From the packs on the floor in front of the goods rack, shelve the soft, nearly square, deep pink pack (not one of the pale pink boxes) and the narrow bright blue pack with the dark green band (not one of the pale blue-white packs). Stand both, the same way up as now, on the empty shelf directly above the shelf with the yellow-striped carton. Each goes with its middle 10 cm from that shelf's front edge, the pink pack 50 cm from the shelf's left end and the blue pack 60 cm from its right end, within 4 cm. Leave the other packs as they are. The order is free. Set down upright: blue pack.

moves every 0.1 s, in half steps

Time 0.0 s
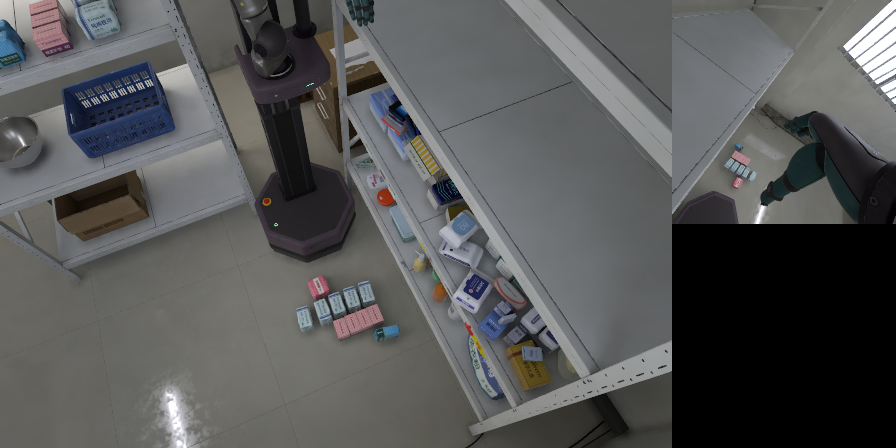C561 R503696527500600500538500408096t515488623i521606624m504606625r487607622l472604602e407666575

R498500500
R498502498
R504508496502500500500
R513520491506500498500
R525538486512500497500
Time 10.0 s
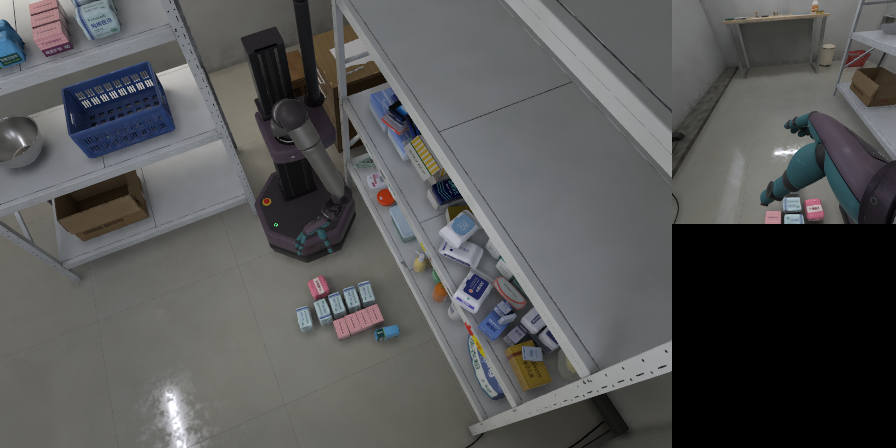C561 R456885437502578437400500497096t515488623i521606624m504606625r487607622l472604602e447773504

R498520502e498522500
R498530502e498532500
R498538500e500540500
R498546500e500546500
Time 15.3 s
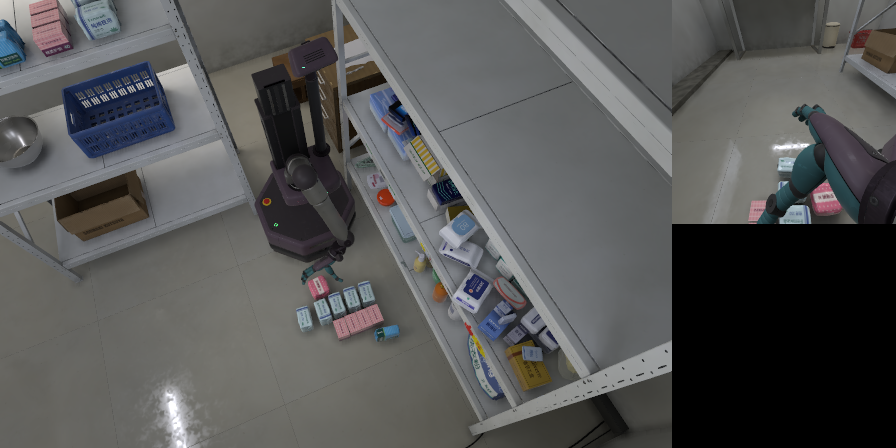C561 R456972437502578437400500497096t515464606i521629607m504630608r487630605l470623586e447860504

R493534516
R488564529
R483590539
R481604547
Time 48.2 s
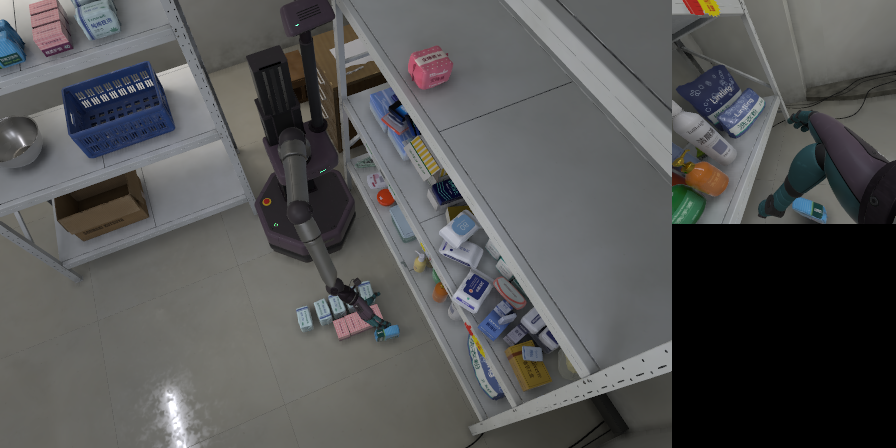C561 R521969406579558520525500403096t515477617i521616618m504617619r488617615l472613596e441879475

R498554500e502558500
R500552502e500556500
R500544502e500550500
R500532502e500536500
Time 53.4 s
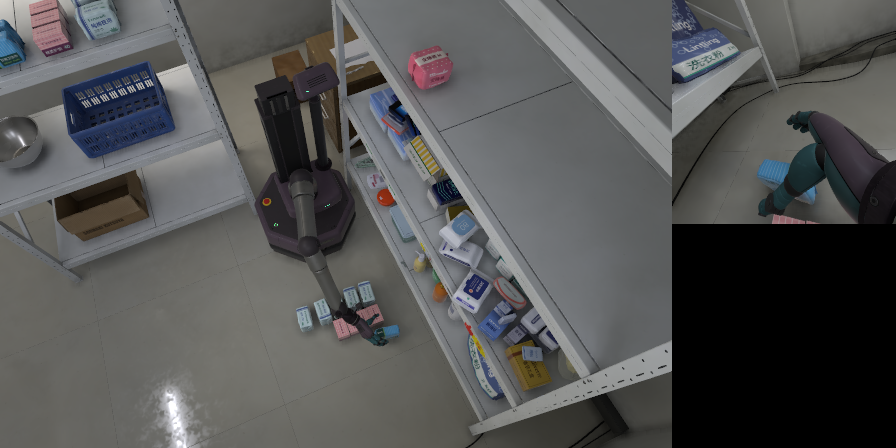C561 R522999406579558521525500403096t515480619i521612621m504612622r488613618l472605602e442955476

R529580512t500511505i500487504m500488503r500489503l500496503
R525572510t500511503i500491502m500490501r500492501l500499501
R522560508500498500500i500496500m500495500
R516548505i500502499m500496500r500495500
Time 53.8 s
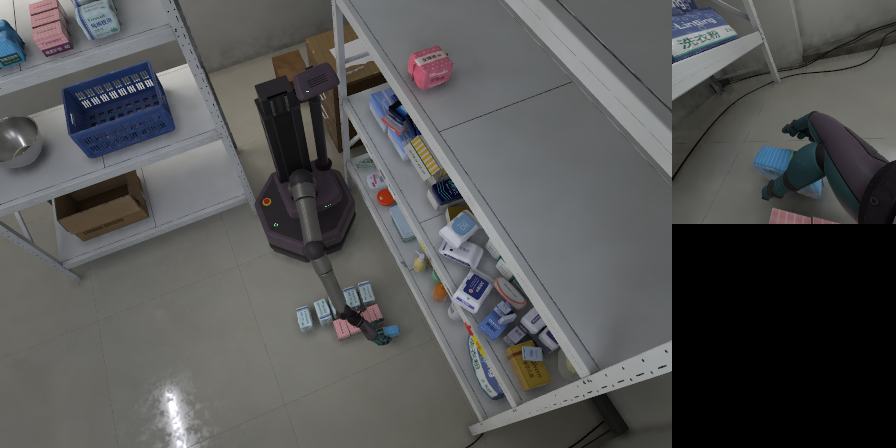C561 R527999408578558522527500404087t515495625i521595627m504598625r488600621l472598606e447968478

R514542505i500504498r500497500
R512538503
R510534503
R508522503
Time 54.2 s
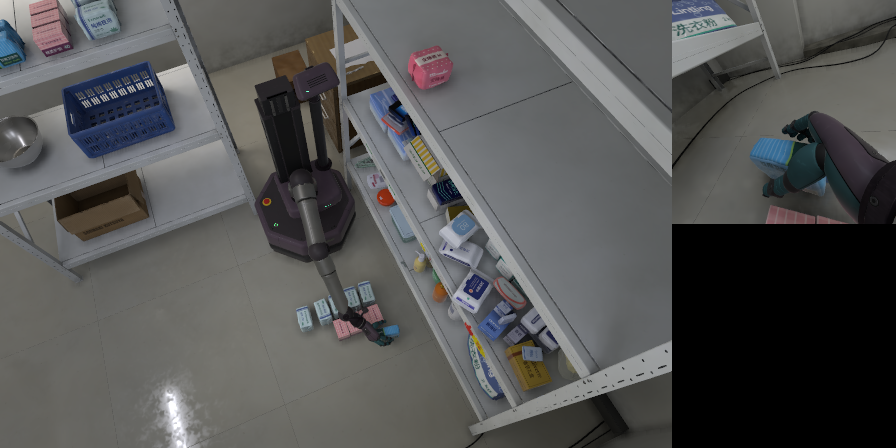C561 R529999409578558523528500404085t515497625i521595627m504597625r488598621l473596606e451977480

Rt500501500i500507498m500499500
Rt500508501i500504499m500497500
Rt500500499i500504498m500501500
Rm500501500
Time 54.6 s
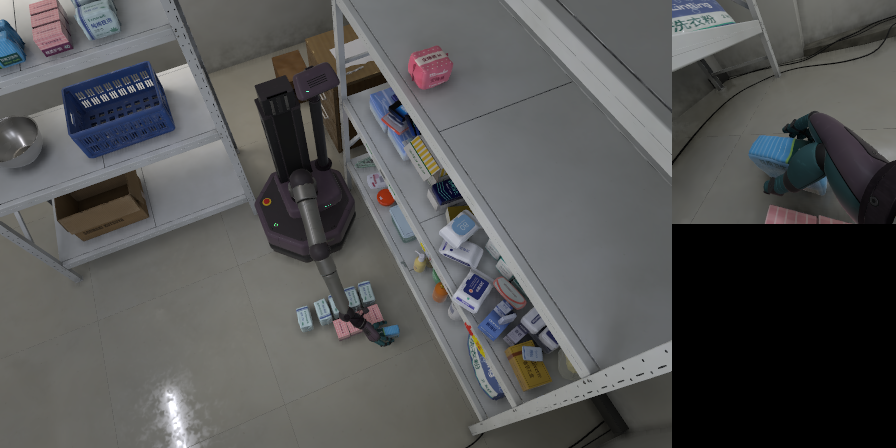C561 R530999409578558523528500404080t515501625i521597627m504595625r488598621l473596606e451979481

Rt500502499i500497498m500496500r500494500l500497501
Rt500511500i500496498m500488500r500487500l500489503
Rt500513500m500488500r500487500l500488502
Rt500512500i501492499m500488500r500488500l499488501
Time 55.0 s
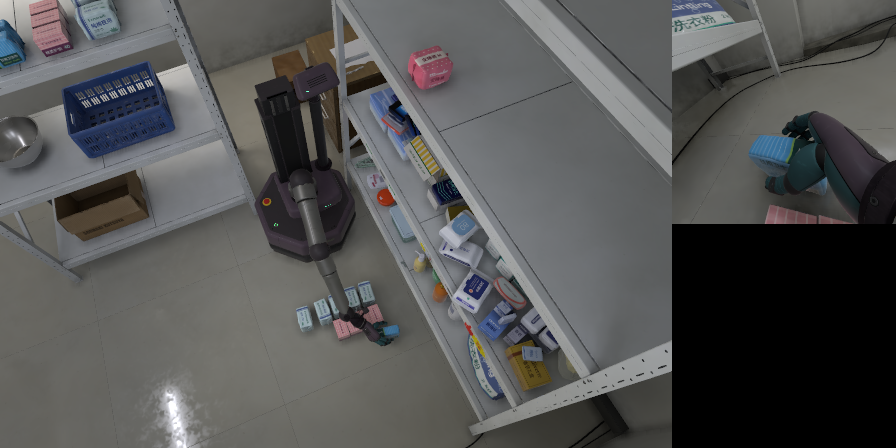C561 R530999409578558523527500404067t515507625i521592625m504587625r488586621l473585610e451979481

Rt500510500i500488500m500488500r500488500
Rt500510500i500487500m500488500r500488500l499492499
Rt500509500i500488500m500493500r500495500l500497499
Rt500503500i500489500m500495500r500495500l500497500
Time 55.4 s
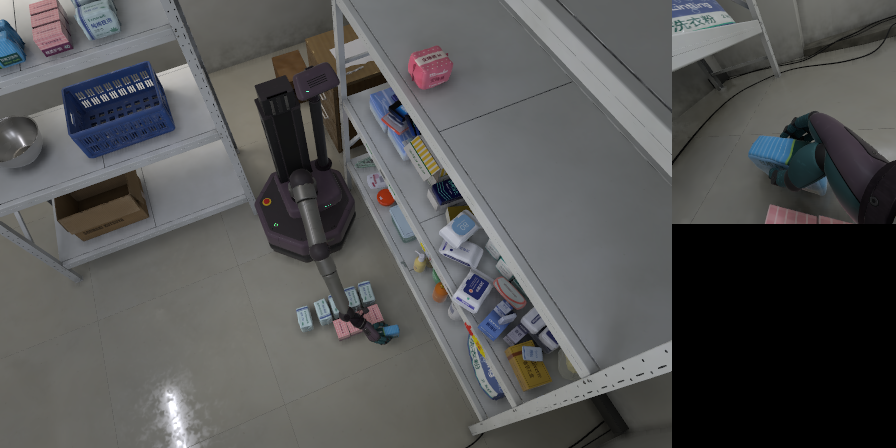C561 R530999409578558522527500404043t515518625i521578625m504574625r488574621l472575609e451979481

Rt500503500i500495500l500498500
Rt500504500i500496500m500497500
Rt500506499r500494500l500494500
Rt501514497i500493499m500496499
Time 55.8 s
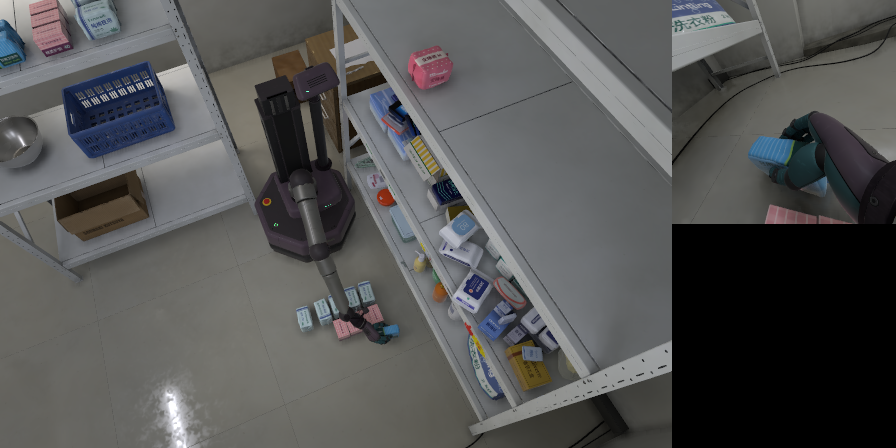C561 R530999409578558522527500404038t515520625i521572625m504572626r488571622l472573609e451979481

Rt502521495i500489498m500493498r500494500l500495500
Rt501520495i500489498l500497500
Rt500514497i500492498r500495500l500497500
Rt500507499i500496499r500495499l500497500
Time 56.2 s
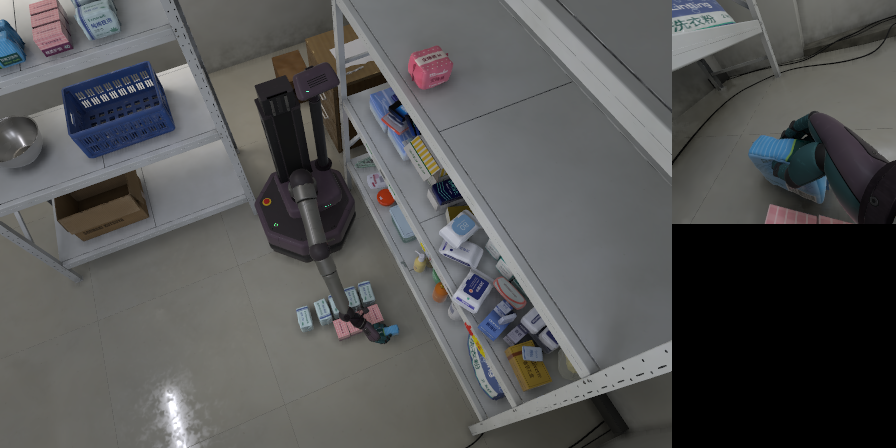C561 R530999409578558523527500404023t516530623i521566625m504568625r487568622l472568609e451979481

Rt499503500i500497500m500497500r500495499l500497500
Rt499502500i500498500r500495499
Rt499502500i500499500l500498500
Ri500498500r500495499l500498500
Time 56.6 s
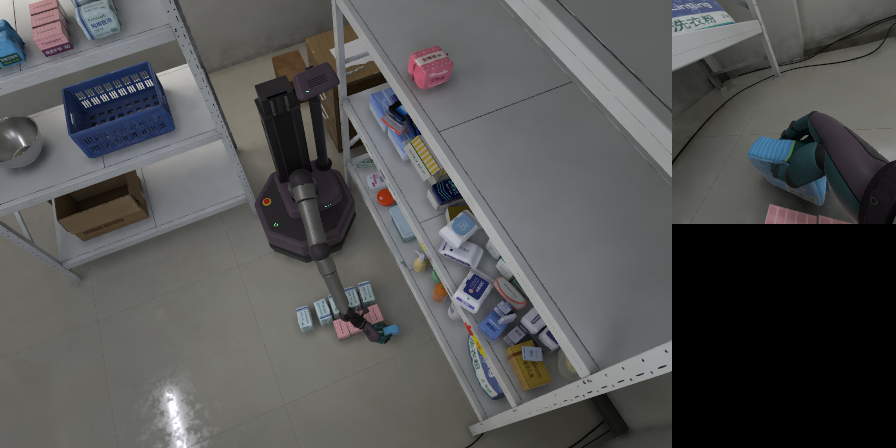C561 R530999409578558523527500404027t516526624i521567625m504567625r487565622l472565609e451979481

Rt499503500
Ri500499500
Rt499503500l500499500
Ri500499500
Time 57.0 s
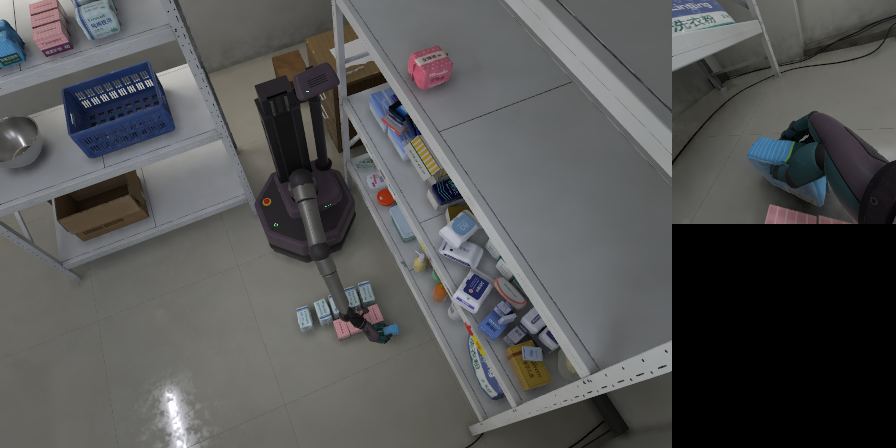C561 R530999409578558523527500404029t516523625i521567626m504567625r487564622l472563609e451979481

hold
Rr501496500l500499500
R498494502
R500486502m500498500e502488500
R500476500e504478502
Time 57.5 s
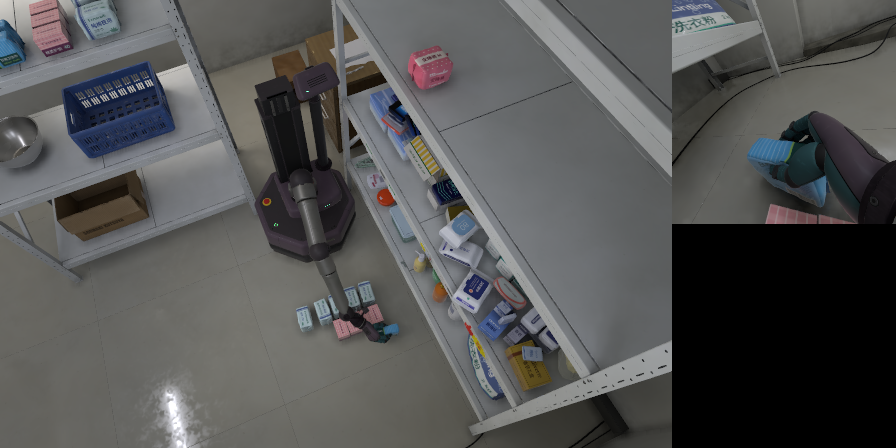C561 R530999409578558522527500404029t516523625i521566626m504567625r487563623l472563609e451978481

R500466500e506470502
R500458500i500498500l501499500e502462502
R500450500e500452500
R500440500t499505499m501498500e496442496
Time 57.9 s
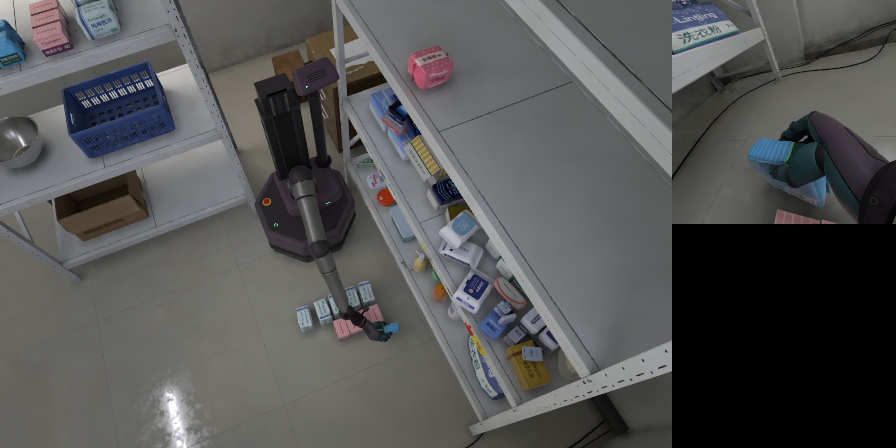C561 R530999409578558522527500404029t516523625i521566626m504566626r487563623l473562610e452972481

R498442502m501497499r500496499l500499500e496442496
R500442502e498444498
R498446500e500448500
R500450500e500452500
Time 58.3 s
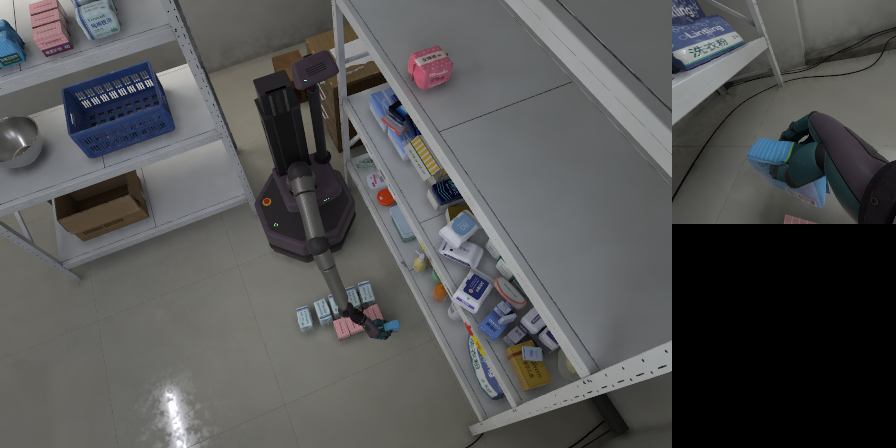C561 R530999409578558522527500404028t516523625i521565626m504566626r487562623l472562610e451962480

R500456500e502460502
R500458502m500498500e502462502
R498452502e500456502
R498446502e500450500
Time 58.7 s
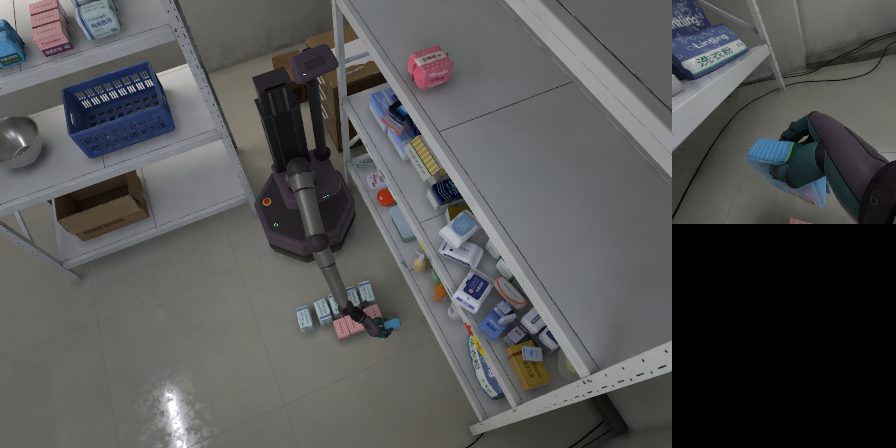C561 R530999409578558523527500404028t516523625i521565626m504566626r487562623l472562610e451954480

R498446500e500450502
R500446500e500450500
R500450500e502456502
R500448500e502452502
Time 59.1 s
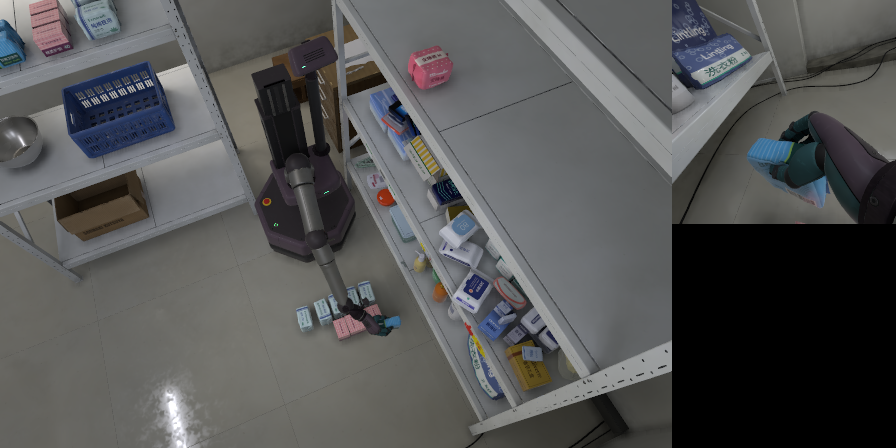C561 R530999409578558522527500404028t516523625i521565626m504565626r487562623l472562610e451945480

R500448500e502452502
R500450502e502454502
R500448502e500450500
R498450502e500454500
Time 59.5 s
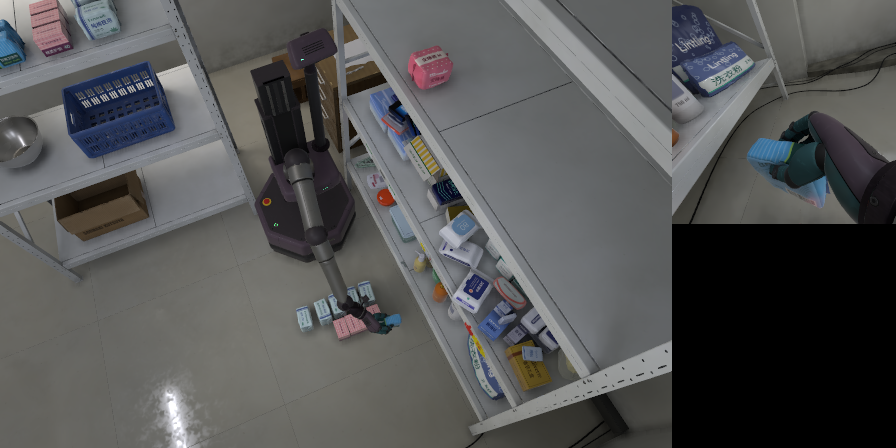C561 R530999409578558523527500404028t516523625i521565626m504565626r487562623l472562610e451937480

R500450500e500454500
R500454500e500458502
R500456500e502462502
R498454502e502458502
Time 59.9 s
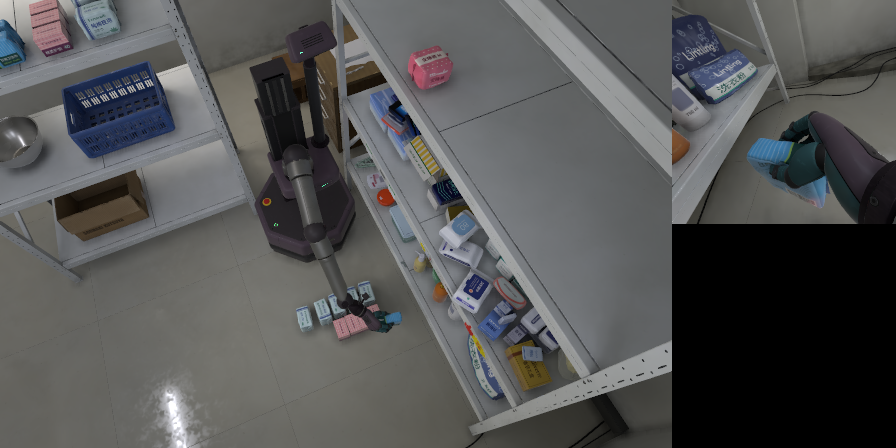C561 R530999409578558522527500404028t516523625i521565626m504566626r487562623l472562610e451929480

R498450502e500452502
R500448502e500452500
R500450500e500454500
R500454500e502458500
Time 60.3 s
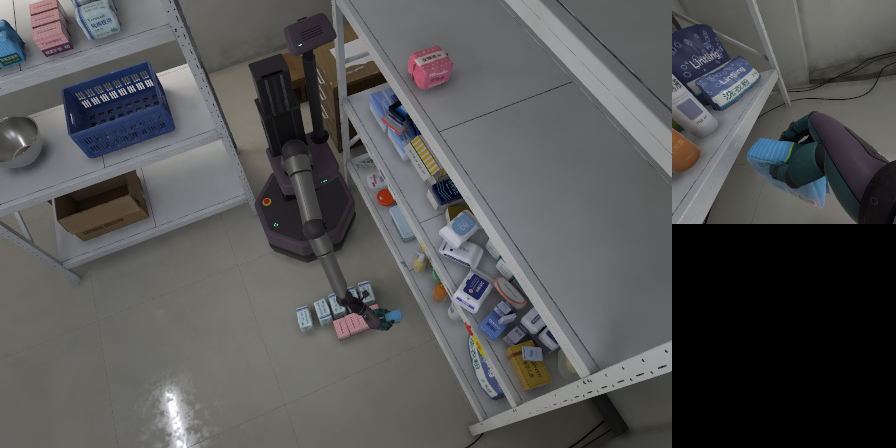C561 R530999409578558522527500404028t516523625i521565626m504566626r487562623l472562610e451921480

R498458500e502462502
R500458502e502462502
R500456502e502462502
R500454502e500458502
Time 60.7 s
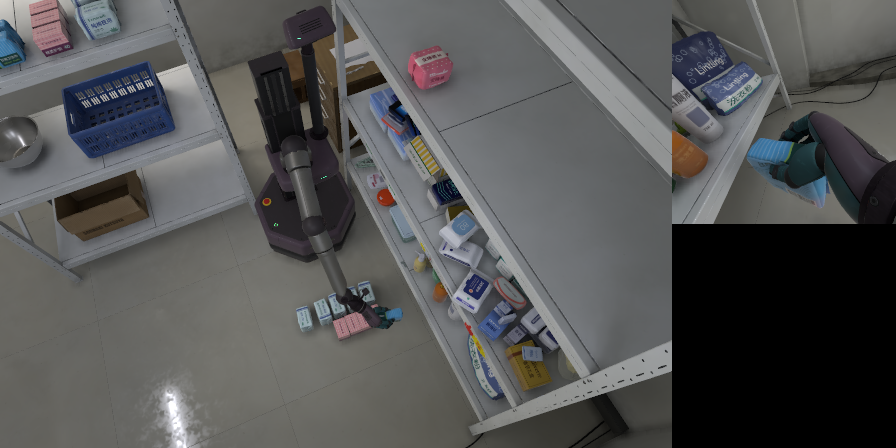C561 R530999409578558522527500404028t516523625i521565626m504566626r487562623l472562610e451914480

R498452502e500456502
R498448500e500452500
R498452500e502456502
R500454500e502458502
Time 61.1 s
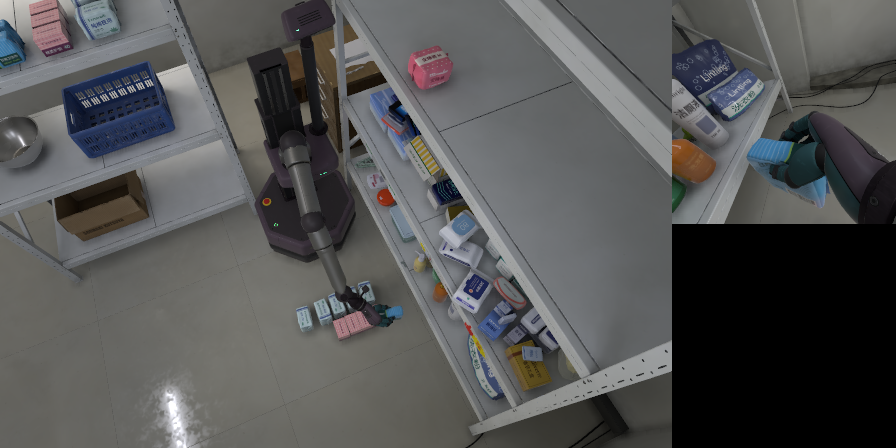C561 R530993408578558522527500404028t516523625i521565626m504566626r487562623l472562610e451906480

R500456502e502460502
R500454502e500458502
R498452502e500458502
R498456502e504464506
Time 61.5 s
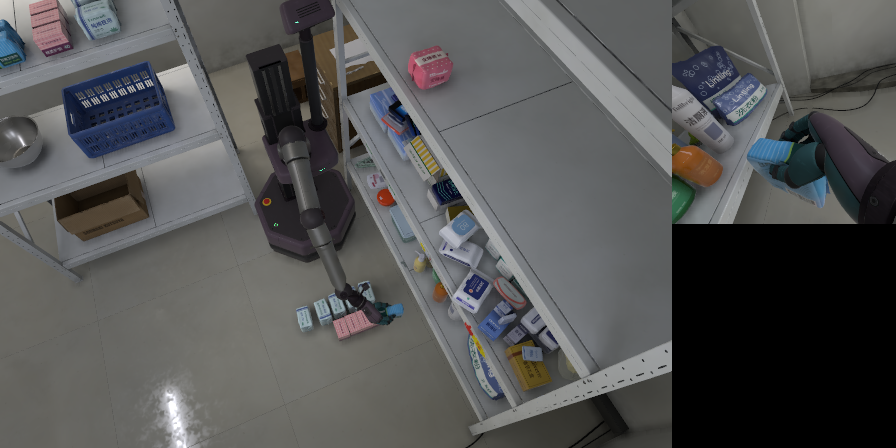C561 R530985409578558523527500404028t516523625i521565626m504566626r487562623l472562610e451898480

R498462500e506470506
R500474502e506480506
R500482502e502488502
hold
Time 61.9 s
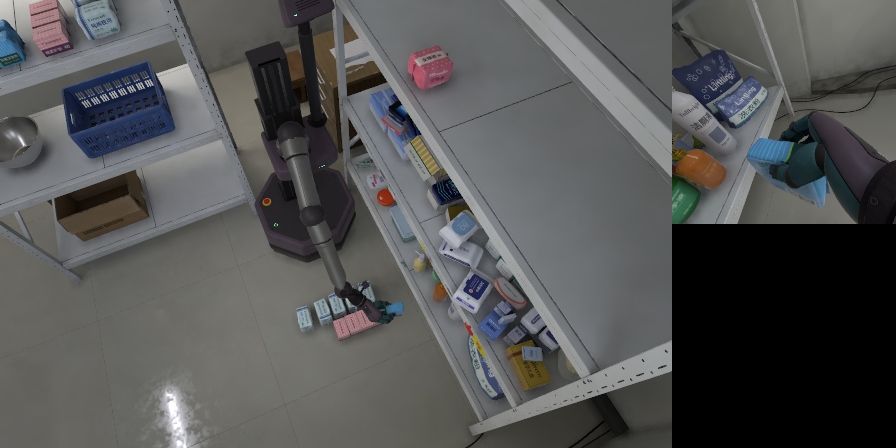C561 R530981409578558523527500404028t516523625i521565626m504566626r487562623l472562610e452894481

hold
hold
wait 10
R500494500
R500486500e502490502
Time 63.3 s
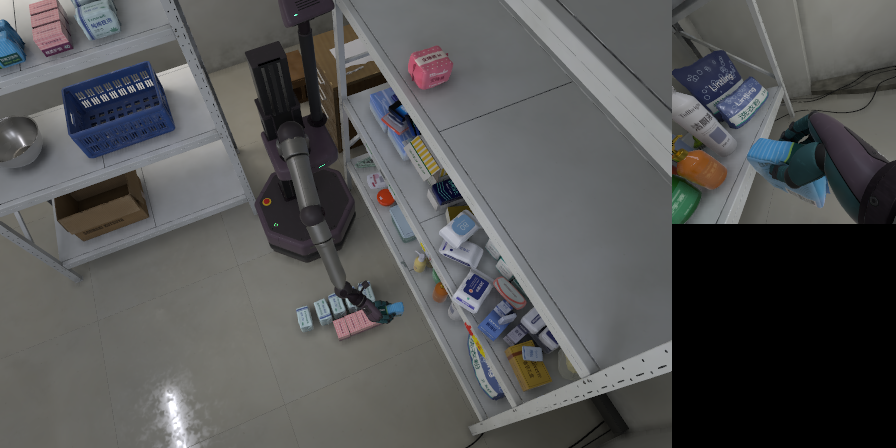C561 R530981409578558522527500404028t516523625i521565626m504566626r487562623l472562610e452893481

R500476500e502480502
R500466502e502470502
R498458502e500462502
R498450502e500454500
